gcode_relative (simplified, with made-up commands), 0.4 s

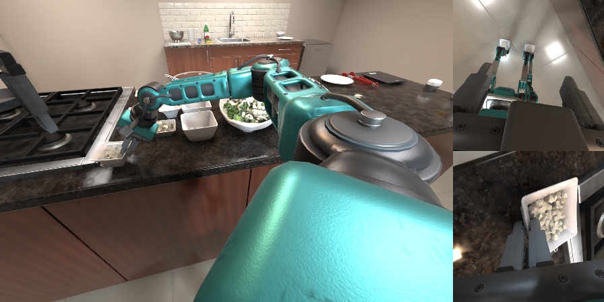R 573 -279 49, 46 36 -81, 64 49 59, 9. L 404 -72 274, 0 0 -100, 0 -100 0, 94. Camera 84 -73 394, 40 -66 -63, -85 -52 0

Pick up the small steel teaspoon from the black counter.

T1 G91 G1 X0.0 Y0.0 Z0.0 A0.0 B0.0 C0.0 S0.3
